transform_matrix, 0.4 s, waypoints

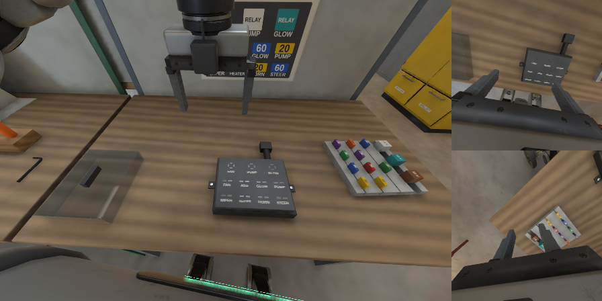R 288 -443 225, 0 0 -100, 35 94 0, 48. L 368 75 251, 0 -1 -100, 7 -100 1, 110. Base. Head 9 50. Camera 117 12 418, 64 10 -76, 16 -99 0
right matrix: -0.935 0.355 -0.002 0.288 0.355 0.935 0.003 -0.443 0.003 0.003 -1.000 0.225; gripper: 0.048
left matrix: 0.998 0.070 0.003 0.368 0.070 -0.998 -0.007 0.075 0.002 0.007 -1.000 0.251; gripper: 0.110
base: 0.000 0.000 0.000
head: 0.157 0.866

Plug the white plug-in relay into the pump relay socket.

right matrix: -0.693 0.721 -0.001 0.294 0.721 0.693 0.000 -0.459 0.001 0.000 -1.000 0.183
left matrix: 0.989 0.151 0.002 0.326 0.151 -0.989 -0.001 0.219 0.001 0.001 -1.000 0.239
head: 0.156 0.865
